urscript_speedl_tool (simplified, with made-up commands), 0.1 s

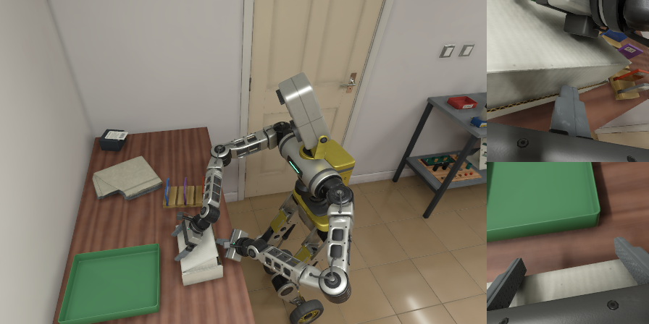R -234 1072 748, -66 73 -19, -27 1 96, 110. L -60 1054 758, -69 51 51, 28 -46 84, 0. Base. Camera 1159, 2 64 77, 100 -3 0

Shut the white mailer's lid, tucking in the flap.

right: speedl(in_tool([0.000, 0.000, 0.000, 0.00, 0.00, 0.00]), a=5)
right: rq_move(0)
left: speedl(in_tool([0.118, -0.006, -0.091, 0.07, -0.38, -0.02]), a=5)
left: rq_move(255)
set_base([0.000, 0.000, 0.00])
